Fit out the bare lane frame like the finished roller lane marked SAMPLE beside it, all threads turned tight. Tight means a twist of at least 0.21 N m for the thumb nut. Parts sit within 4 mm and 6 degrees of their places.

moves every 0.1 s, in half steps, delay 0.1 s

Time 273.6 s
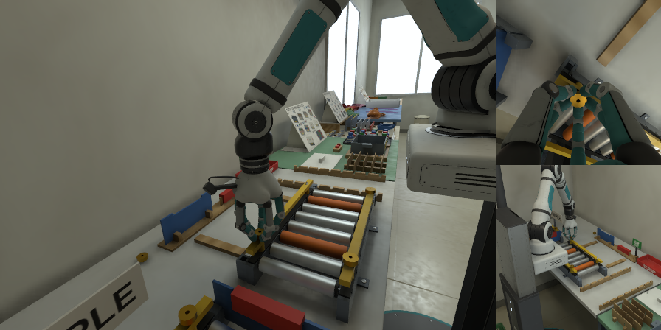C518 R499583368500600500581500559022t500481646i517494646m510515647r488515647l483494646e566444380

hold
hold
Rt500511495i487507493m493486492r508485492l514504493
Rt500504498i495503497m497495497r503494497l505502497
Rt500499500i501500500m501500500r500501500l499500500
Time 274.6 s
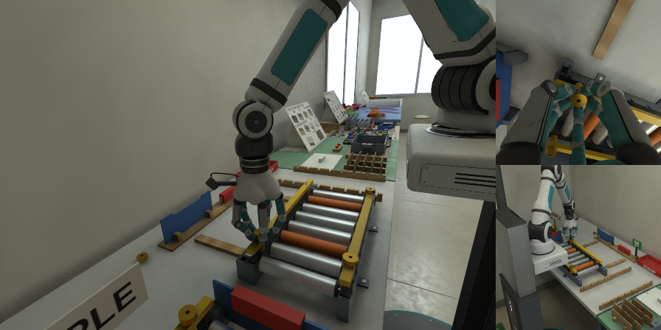C518 R499583368500600500587500549026t500479647i519493647m512518647r487517648l481493647e567444380

R504496502500394500500t500496500i505499500m504503499r498503499l495499500
R504498502500392500500i503500501m503502500
R504498502499392502500m501501500r500501500l499500501
R504498502499392502500
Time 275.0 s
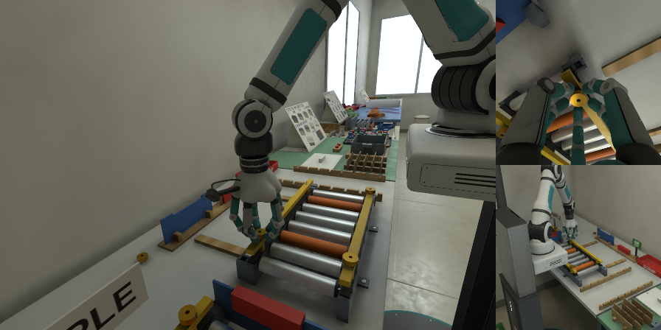C518 R499582368500600500533500594034t500475646i523492646m515520646r485520646l477492646e567444380

R504498502500392500500
R502498501500392500500
R502498501500392500500
R504498502500392500500
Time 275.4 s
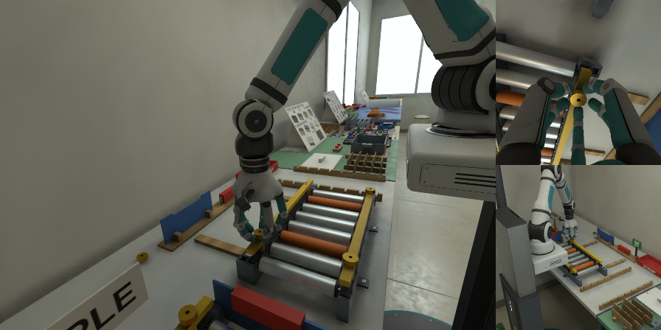C518 R499582368500600500456500590034t500475647i524492647m515521646r485520646l476492647e567444381

R504498502500392500500
R502498501500392500500
R502498501500392500500
R502498501500390500500
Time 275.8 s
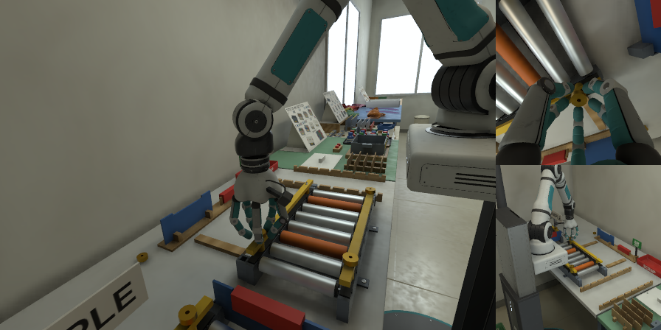C518 R499582368500600500405500531034t500475647i524492647m515521646r485520646l477492647e567444381

R502498501499390502500
R502498501499392502500
R502498501500392500500
R502498501500392500500
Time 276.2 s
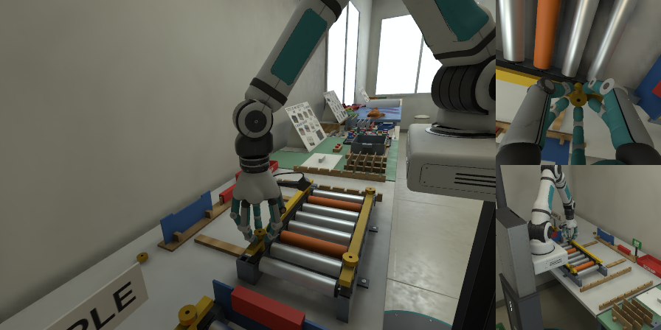C518 R499582368500600499411500454034t500475647i524492647m515521646r485520646l477492647e567444381

R502498501500392500500
R502498501502392501500
R502498501501392503500
R502498501499392502500
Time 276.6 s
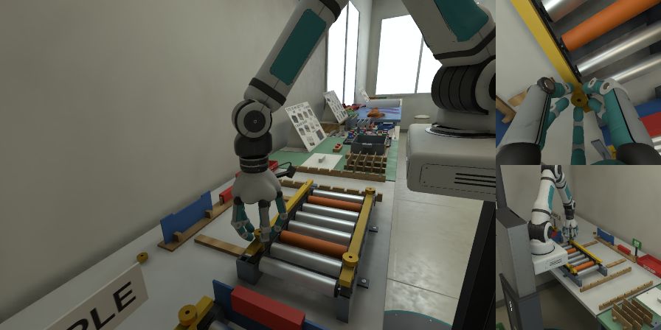C518 R499582368500600500471500404034t500475647i524492647m515521646r485520646l477492647e567444381

R502498501500392500500
R502498501500392500500
R503498499500392500500
R504498500500392500500
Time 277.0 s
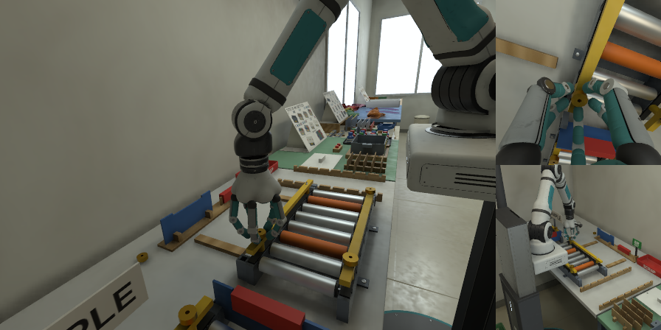C518 R499583368500600500548500412034t500475647i524492647m515521646r485520646l477492647e566444381

R504498500500392500500
R503498499499392502500
R502498501499412502500
R502498501500452500500
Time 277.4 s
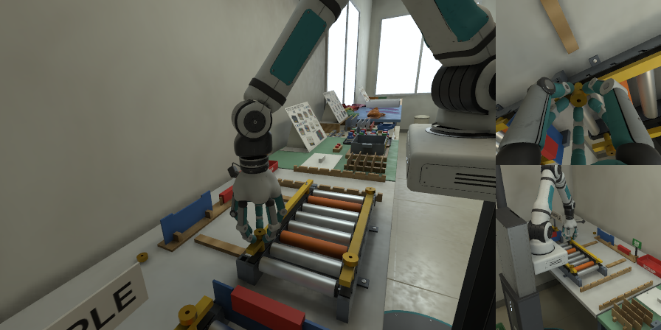C518 R499583368500600500596500473034t500475647i524492647m515521646r485520646l477492647e567444381

hold
hold
hold
R504498502t500503500i497501500m499498500r502498500l503501500
R504498502499502502500t500505500i495502500m498497500r503496500l505502500
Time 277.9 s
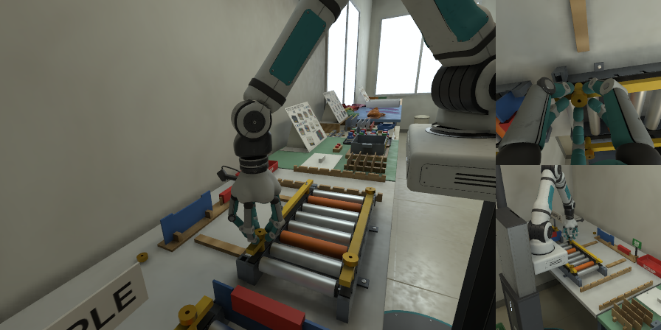C518 R499583368500600500600500494034t500475647i524492647m515521646r485520646l477492647e566444380

R504498502499506502500t500505500l505502500
R504498502500518500500t500505500i495502500m498497501r503496500l505502500
R502498501500552500500t500505500i495502500m498497501r503496500l505502500
R502498501500588500500t500501500i499500500m497496500r500499500l501500499
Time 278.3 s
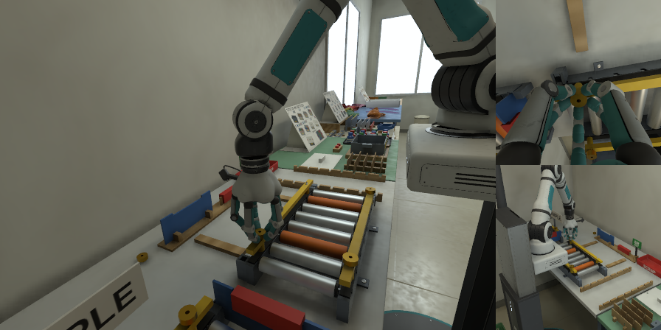C518 R499583368500600500599500488026t500480647i519494647m513518646r488517647l481494647e567444381

R504500502500606500500t500503499i495501498m497497498r502496498l505501498
R504500502500610500500t500508496i488504494m493491494r506490494l511503494
R502500501500610500500t500513493i482506489m490487490r510485490l518506490
R502498501500608500500t500514492i481507488m489485489r511484489l519506489
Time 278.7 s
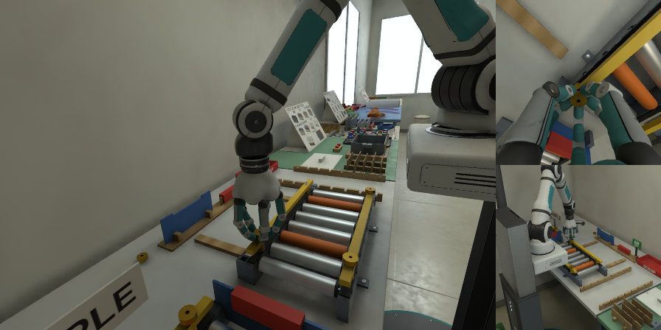C518 R499583368500600500567500426023t500481647i518494647m512517647r489516647l482494647e567444381

R502498501500608500500
R502498501500610500500t500512493i482506489
R502498501500610500500
R502498501500610500500r510484490
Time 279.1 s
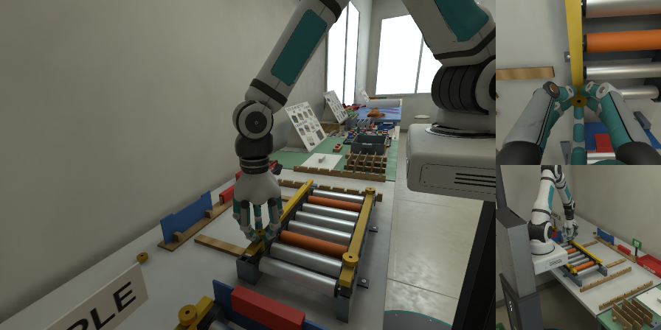C518 R499583368500600500494500400022t500483646i517495647m512516646r489516646l483494647e567444381

R502498501500610500500
R502496501499610502500
R502496501499610502500
R502498501498608499500l517507490
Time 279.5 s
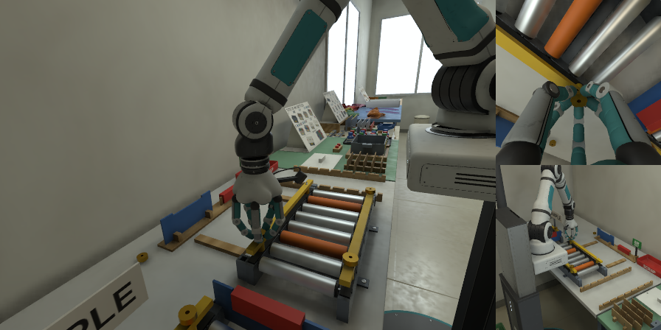C518 R499583368500600500424500436022t500482646i517495647m512516646r490516646l483494647e567444380

R502496501498608499500
R502496501500610500500
R502496501499610502500
R502496501499610502500
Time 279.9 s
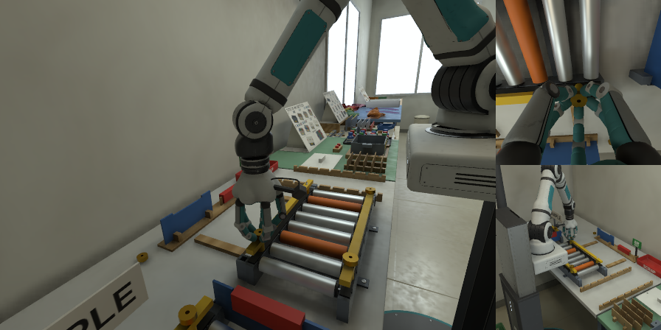C518 R499583368500600500400500510022t500482646i517494647m512516646r490516646l483494647e566444381

R502496501500610500500
R502496501500608500500
R502496501500608500500
R502496501500610500500
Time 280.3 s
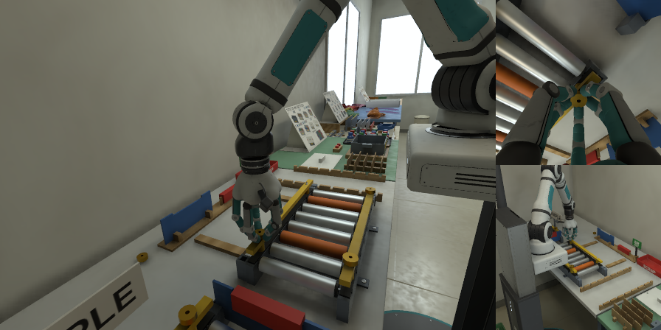C518 R499583368500600500438500578022t500482646i517494647m512516646r490516646l483494647e567444380

R502496501500610500500
R502496501499610502500
R502496501499610502500
R502496501500610500500
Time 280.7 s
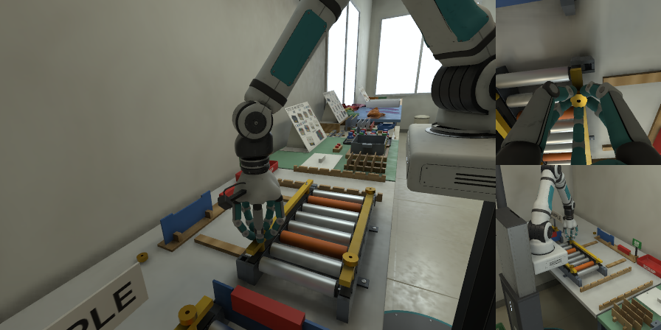C518 R499583368500600500514500599022t500482646i517494647m512516646r490516646l483494647e567444380

R502496501500608500500
R502496501500608500500
R502496501500590500500
R502496501500548500500
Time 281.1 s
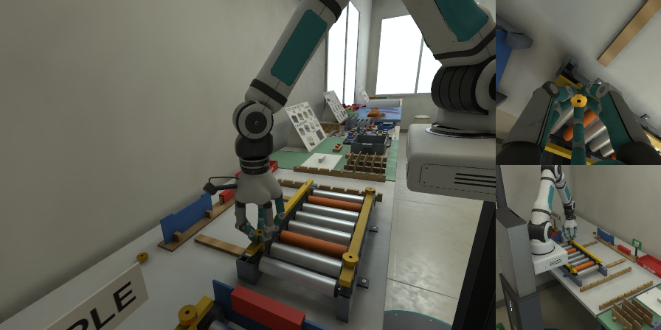C518 R499583368500600500581500559022t500482646i517495647m512516646r489516646l483494647e566444380

hold
Rr509484490l516508490
hold
R504496502
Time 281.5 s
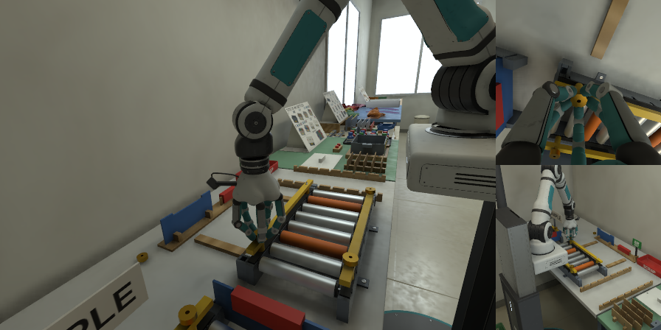C518 R499583368500600500591500541022t500482646i517495647m512516646r489516646l483495647e566444380

Rt500510495i485504491m490489493r507487492l514506492
Rt500504498i494502497m496496497r503495497l505502497
Rt500499500i501500500m501500500r500501500l499500500
Rm501500500
R502496501500498500500m501500500r500501500
R502496501500490500500t500500499i500500499m500501499l500500499
R504496502500476500500t500498499i502499499m501502499r498502499l498500499
R504496502500444500500t500495499i506498499m503504499r497504499l494498499
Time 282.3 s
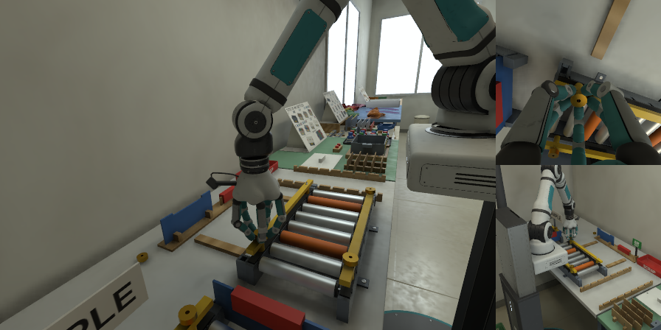C518 R499583368500600500590500544026t500480647i519494647m514518647r488518647l481494647e567444381

R504496500500412500500t500495501i505498500m502503501r497503500
R503496499500396500500t500497501m501502501l496499500
R502498501499392502500i501500501m499500501r499500501l499500501
R504498502499392502500
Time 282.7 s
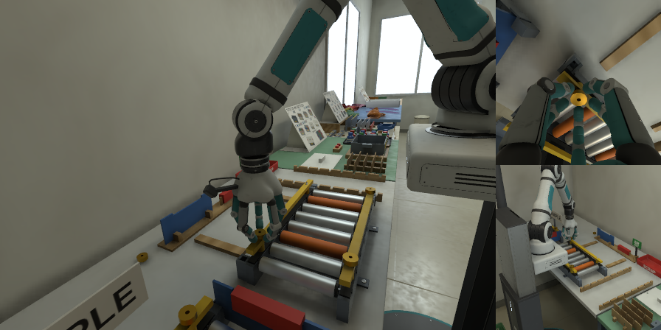C518 R499582368500600500553500585035t500475647i524492646m516521647r485521646l476492646e567444380

R504498502502392501500l501500500
R502498501502392501500
R502498501500392500500
R504498502500392500500
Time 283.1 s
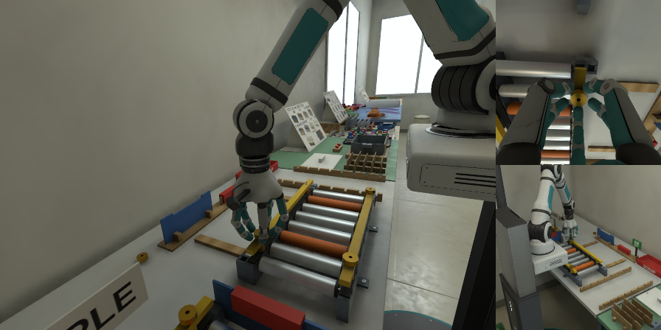C518 R499582368500600500476500597034t500475647i524493647m515520647r485520647l476492647e567444380

R504498502500392500500
R502498501500392500500
R501498503500392500500
R502498501500392500500
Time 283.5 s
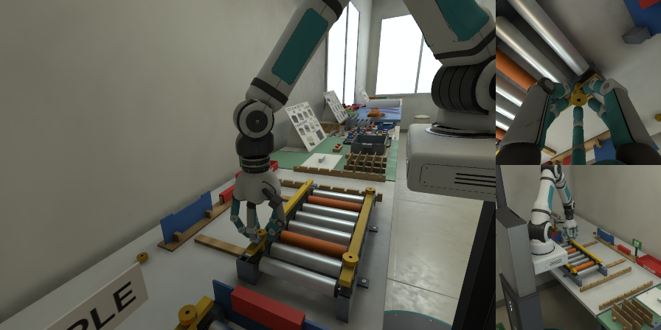C518 R499582368500600500414500551034t500475647i524493647m515520647r485520647l476492647e567444381

R502498501500392500500
R502498501500392500500
R502498501500392500500
R502498501500392500500
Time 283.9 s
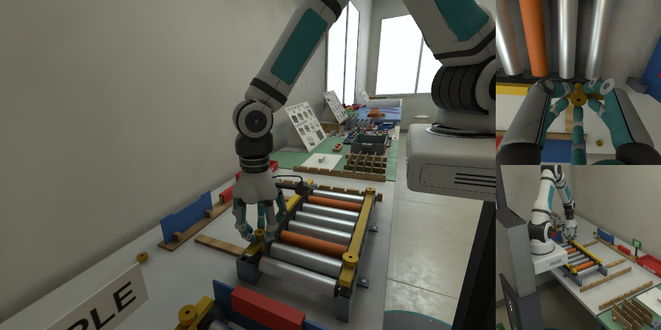C518 R499582368500600500403500474034t500475647i524493647m515520647r485520647l476492647e567444381

R502498501500392500500
R502498501502392501500
R502498501501392503500
R504498502500392500500
